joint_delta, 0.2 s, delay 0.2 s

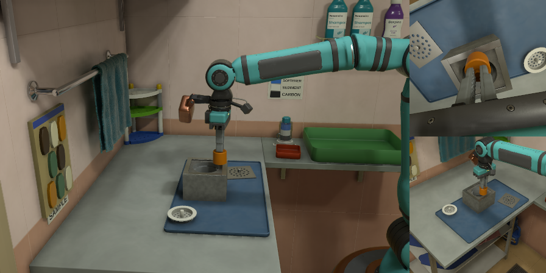R joints 1 3 97 0 79 6, 691 -10 165, 0 1 -100, 13 99 0, 9. Camera 642 1144 607, 8 -94 -33, -100 -8 0

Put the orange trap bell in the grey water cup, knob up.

R510541458499498491491
